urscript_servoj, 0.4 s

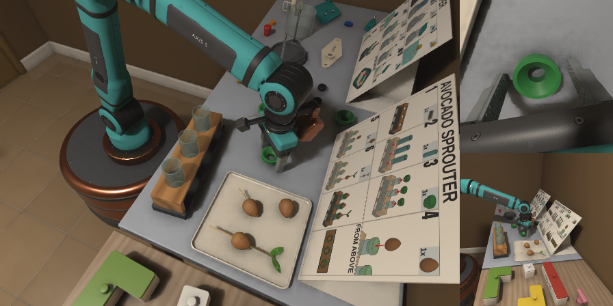R joints 14 9 98 0 73 -56, 716 -169 878, 0 0 -100, -66 75 0, 74. Camera 762 -615 1474, -20 56 -80, 94 35 1
servoj([0.2509, 0.1539, 1.7109, -0.0026, 1.2740, -0.9770])
rq_move(82)

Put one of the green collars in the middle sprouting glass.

servoj([0.2519, 0.1537, 1.7123, -0.0020, 1.2736, -0.9783])
rq_move(165)
